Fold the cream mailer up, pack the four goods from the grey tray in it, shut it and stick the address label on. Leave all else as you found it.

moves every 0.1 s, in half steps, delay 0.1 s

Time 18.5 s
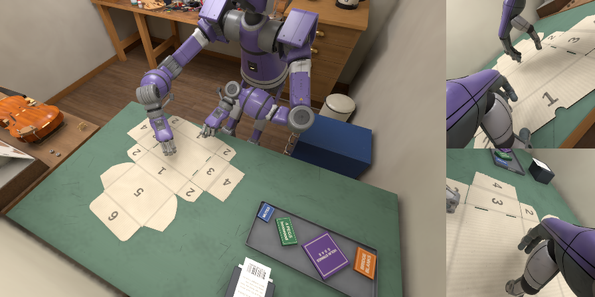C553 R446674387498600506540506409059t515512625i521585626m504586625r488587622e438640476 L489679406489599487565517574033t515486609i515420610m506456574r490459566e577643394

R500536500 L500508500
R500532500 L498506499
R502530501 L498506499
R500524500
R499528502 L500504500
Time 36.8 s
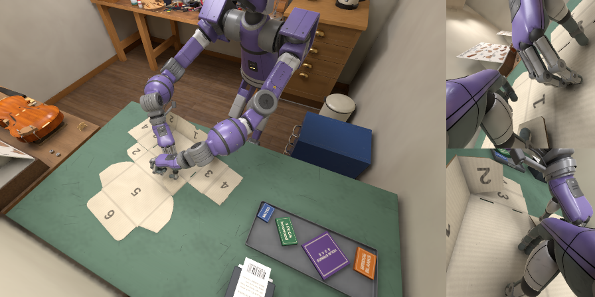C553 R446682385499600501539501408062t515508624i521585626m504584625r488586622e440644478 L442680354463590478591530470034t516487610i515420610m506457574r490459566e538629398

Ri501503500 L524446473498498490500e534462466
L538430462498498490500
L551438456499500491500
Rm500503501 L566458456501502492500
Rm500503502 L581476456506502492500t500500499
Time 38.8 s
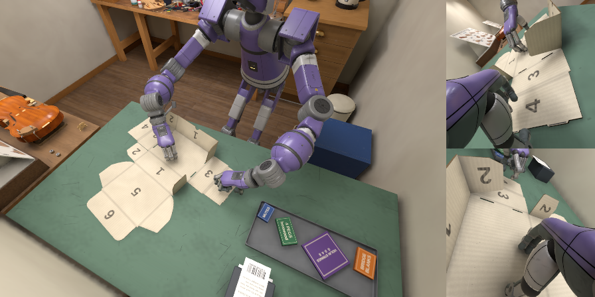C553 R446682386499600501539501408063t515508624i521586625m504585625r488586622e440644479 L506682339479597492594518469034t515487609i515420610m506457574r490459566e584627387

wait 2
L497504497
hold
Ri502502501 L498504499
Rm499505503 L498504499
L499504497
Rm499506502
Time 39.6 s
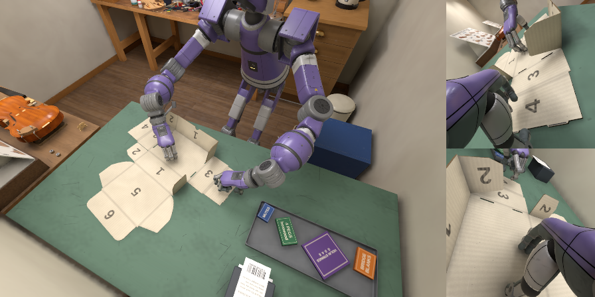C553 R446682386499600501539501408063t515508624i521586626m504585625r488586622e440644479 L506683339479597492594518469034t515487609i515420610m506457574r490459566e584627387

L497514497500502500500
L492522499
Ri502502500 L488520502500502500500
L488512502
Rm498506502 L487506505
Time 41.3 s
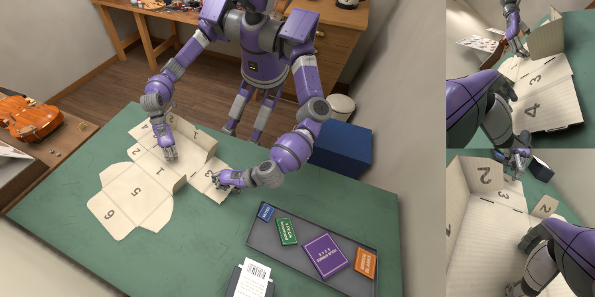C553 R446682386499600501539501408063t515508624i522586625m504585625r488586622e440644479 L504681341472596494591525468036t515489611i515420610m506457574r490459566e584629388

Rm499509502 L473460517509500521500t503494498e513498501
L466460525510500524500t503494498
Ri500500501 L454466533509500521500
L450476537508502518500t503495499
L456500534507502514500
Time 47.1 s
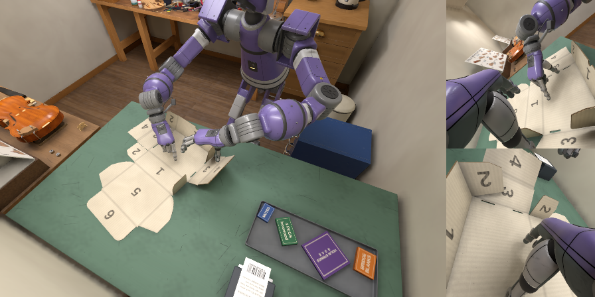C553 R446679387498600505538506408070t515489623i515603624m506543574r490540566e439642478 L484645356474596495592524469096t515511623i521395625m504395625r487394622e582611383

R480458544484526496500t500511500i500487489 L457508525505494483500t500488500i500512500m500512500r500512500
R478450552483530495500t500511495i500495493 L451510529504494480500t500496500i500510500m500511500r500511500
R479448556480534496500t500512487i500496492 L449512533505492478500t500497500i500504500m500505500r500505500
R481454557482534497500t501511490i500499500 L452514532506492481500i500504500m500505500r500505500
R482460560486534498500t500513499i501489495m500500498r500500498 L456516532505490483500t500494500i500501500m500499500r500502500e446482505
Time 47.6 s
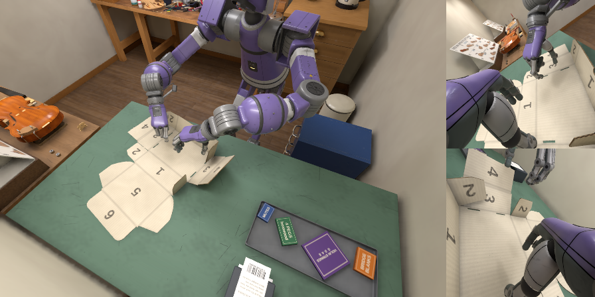C553 R441668398501600491515490402040t516508620i515583615m506543574r490540566e433645496 L474648363489599498596510474066t515493624i521413625m504412625r487412622e569607383

R486474559490532498500t500499501i500499496m499500500r501500500 L464522528502488486500t500499500m500502500
R493488564496532498500t499500495i500500497m500500501r500500501 L472530530500486489500t500501500i500501500
R499500571500532500500t500505495i500497501m500500499r500500499 L481546531499482491500
R505508580500532500500t499497498i499502500m500500501r499500500 L486566533499478493500
R507514583500532500500t500499500i500499499m500501500e503492581 L491582533499478493500
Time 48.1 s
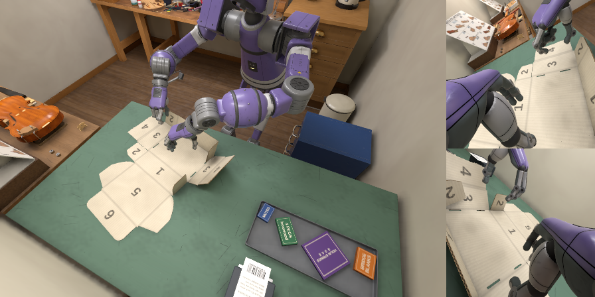C553 R438662414498598482485482403031t515515612i515578611m506543574r490540566e431647515 L465655371502600500599498486063t515491624i521414625m504414625r487414622e559606384

R508516575500528500500t500503499i501495497m500500498r500500499 L494584530500480496500
R504518558502524501500t500499499i500501500m501500500r500500501 L496580524501484498500e494524504
R500522532503518499500t500498497i500504500m500500501 L499568513501492498500
R495526513501512498500 L500558504
R492530503500508500500 L500552500
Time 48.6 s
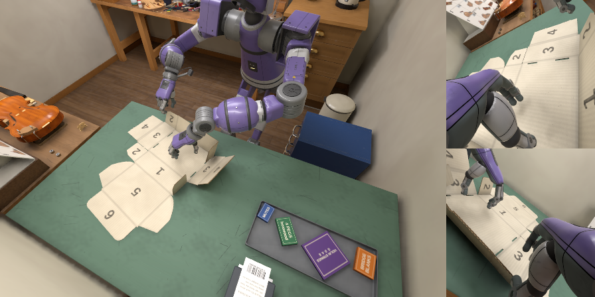C553 R439666431494598483463482409031t515515611i516578611m507544574r490540566e433645531 L464675378506600500600494501063t515492624i521415625m504414625r487414622e557612385

R492534499502506501500 L500546500
R493536495502506501500 L500536500
R490536494500506500500 L503534499
R483538489 L504536500500500496500i500497501m500497501
R480536481500504500500 Li500496501
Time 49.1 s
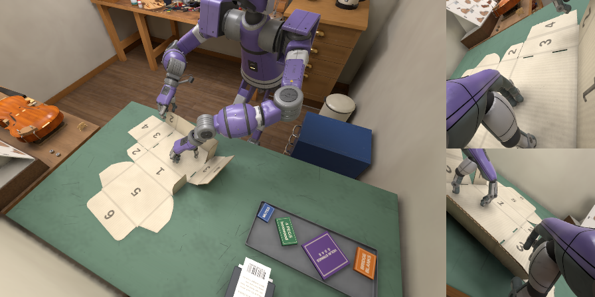C553 R437674431493598484457482411034t515513609i516581610m506544575r490540566e436649532 L463682378503600500600497501060t515492624i521418625m504417625r487414622e557617386

R476530470 Li500494501m500495501
R474514459500494500500 Li500493501m500495501
R473494450500480500500 Li500492501m500494501
R477484445500470500500 Li500491501m500494501
R484482446500466500500 Lm500494501
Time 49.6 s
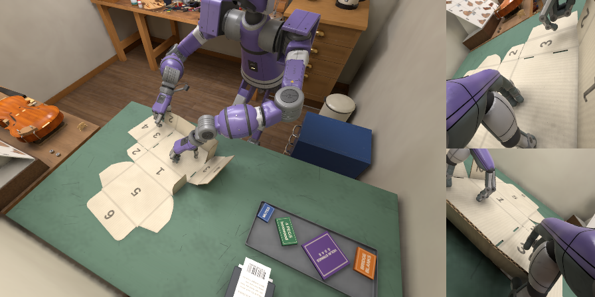C553 R432679423493598484461483409035t515513609i516581610m506544575r490540566e436651526 L463682378501600500600499502060t515492624i521419625m504417625r487414622e557617386

R494484448500466500500 Li500490500m500494501
R505488452498466499500 Li500489500
R515492454498466499500 Li500488500
R518496456500466500500 Lm499494502
R524500458501466498500t500501500 Li500487500
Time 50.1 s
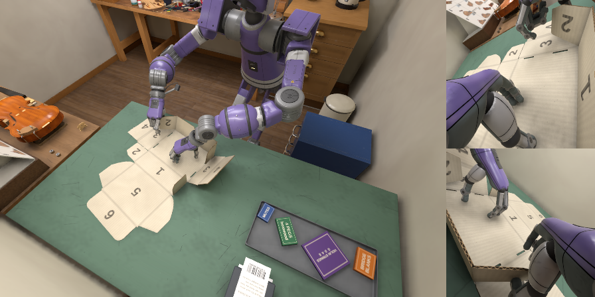C553 R432675411498598482491482402035t515513610i516581610m506544575r490540566e432647516 L463682378501600500600499502061t515492624i521418625m504415625r487414622e558617386

R528502464501466498500
R532504470500466500500 Li500486500
R535508473500468500500
R539510475500466500500t500501499 Li501485500
R542512478501466498500
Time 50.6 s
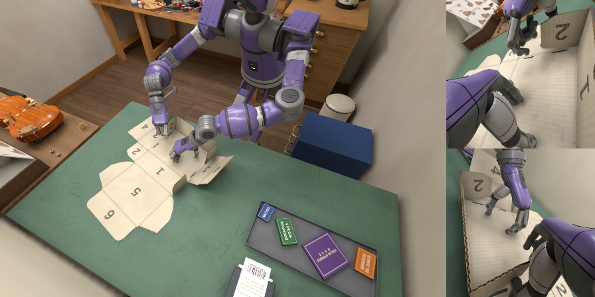C553 R441675402504598483521482404034t515513610i516581610m506544575r490540566e432646506 L463682378501600500600499501062t515492624i521417625m504414625r487414622e558617386

R543514485501466498500 Li501484499
R547516491500466500500
R548520498500468500500t501500500 Li501483499
R547522507501472498500
R531516509501478498500 Lm499496502
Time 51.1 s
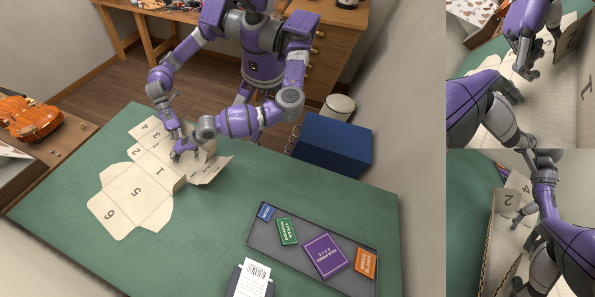C553 R453678400509598485549482415034t515514609i516581610m506544575r490540566e434648499 L463682378501600500600499501063t515492624i521416626m504414625r487414622e558617386

R500500500 Li500484498
R464484487500498500500t501499501 Li500484498
R435468479499504502500
R421462476496506505500 Lt500498500i500499500m499496502
R415464480493510512500 Lt501488500i500510502m500500502
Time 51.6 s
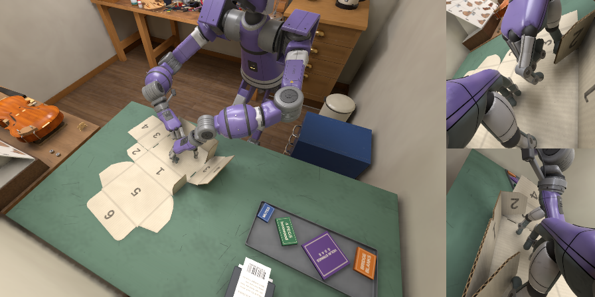C553 R451677399510598485556482419034t516513609i516581610m506544575r490540566e433646496 L463683378502600499600498501070t515493624i521400624m504417624r487414622e557617386

R411480485491510516500t499500500 Lt501479498i499517502m500503501
R402498491491510516500 Lt502471496i499521502m500506501
R398514494492508514500 Lt502477497m500505501
R399524497492508514500 Lt501495500i500519501m500502501
R401530493492506514500 Lt499523502i500512500m500494501
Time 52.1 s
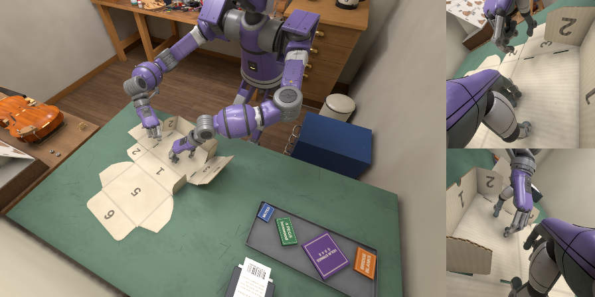C553 R427672396497597478552482416034t515513610i516581610m506544575r490540566e430641495 L462683378501600500600499501042t516469622i521404625m504420624r487414622e557617386

R411536485490506518500 Lt498525503i500514500m500493502
R442526482492504514500 Lt499521501i500515500m500492502
Lt499517501i500516500m501492502
Lt499514500i500516500m500491502
R499502497500500500500 L499502497500500500500t500505500i500518500m500490502
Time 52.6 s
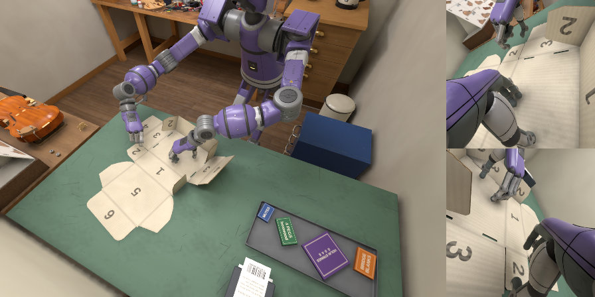C553 R409678394486595472551482416034t515513610i516581610m506544575r490540566e431640492 L462683378502600500600498502060t515488624i521407624m504419624r487414622e557617386

Lt500498500i500518500
Lt500495500i500509500m500491502
Lt500496500i500494501m500497501
Li500490501
Li500491501m500498501
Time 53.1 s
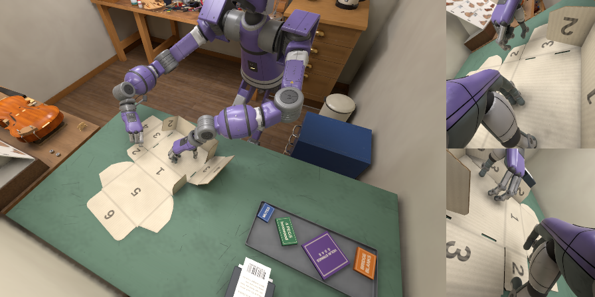C553 R409678393486595472551482416034t515513610i516581610m506544575r490540566e431640492 L462682378500600500600500502060t515493624i521424625m504412626r487414622e557618386

R482512492498502506500 L506514502500500494500i500495500m500499501
R453528478492502514500 L514530504501500487500
R450530475491502516500 L516536502502500486500
R474518485496502509500 L514538502m500501501
Lm500503501
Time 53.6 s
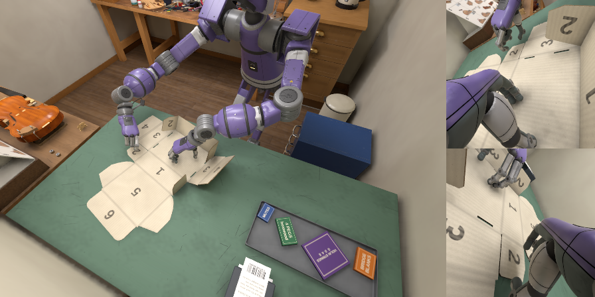C553 R402682390479592468551482416034t515513610i516581610m506544575r490540566e433640487 L462682378502600499600498502066t515492624i521414625m504410625r487414622e557617386

Lm500504501
hold
Li500502500m500505501
R497502497 Li500502501m500506502
R496504494 Lm500507502
L514536502m500508502
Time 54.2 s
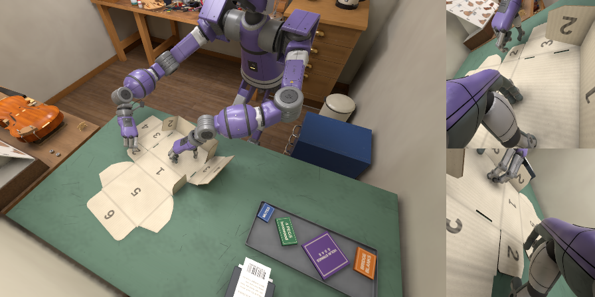C553 R401683390477592468551483416034t515513610i516581610m506544575r490540566e433640487 L462683378501600499600499502065t515492624i521414625m504410625r487414622e557618386

hold
Lm501509501
Lm501510501
R499504497
R499514497 Li501502500m501511501
R502524496 Lm501512501
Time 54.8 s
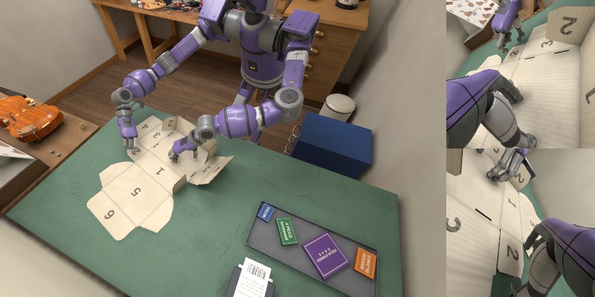C553 R400683389478592468551483416034t515513610i516581610m506544575r490540566e433640486 L462682378501600499600499502065t515492624i521414626m504411625r487414622e557618386

R506518492
R512508488 Lm501513501
R514506486t501500500
R511506489 Lm501514501
R506504492
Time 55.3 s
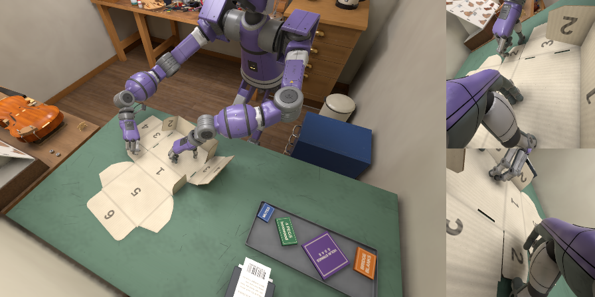C553 R402685388477592468551483415035t514513609i516581610m506544575r490540566e434641485 L462682378501600499600499502064t515492624i521415625m504411625r487414622e557618386

R505502493499500497500 Li500501500m501515500
R504492495493500495500t503501500
R504480495488500493500
R505468493486500492500 Li500498500m500514500
R508462490484500491500t503502499
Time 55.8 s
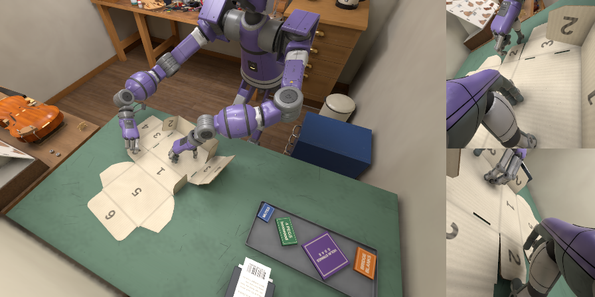C553 R403683387480591463550477417036t514512610i516581610m506544575r490540566e434642486 L462682378501600499600499502061t515492624i521417625m504416625r487414622e557618386

R514460486483500489500
R520456482481500488500 L514536502504500486500i501496501m500508501
R530456476478500486500 Lm500506501
R537460468478500486500t503503499 Li501494501m500503501
R544474462485500489500 Li501493501m500502501
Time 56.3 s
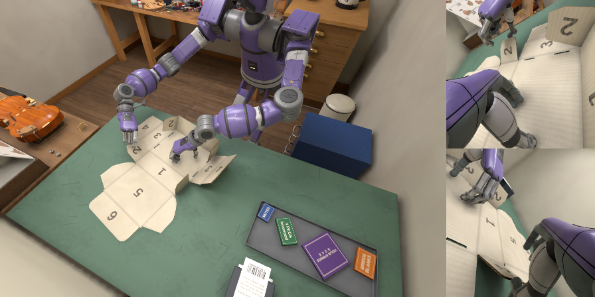C553 R408671384489585448547459422035t515513609i516581610m506544575r490540566e434644489 L463682378502600500600498502058t515492624i521418625m504421625r487414622e557618386

R552490454 Li501493501m500501501
R552502453 Li501492501m500500501
R550506454t502500500 Lm500499501
R546520456503500499500t501500500e516502472 Li501492500m500498501
R539532458506498500500t501499501e516496468 Li501492500m500498501
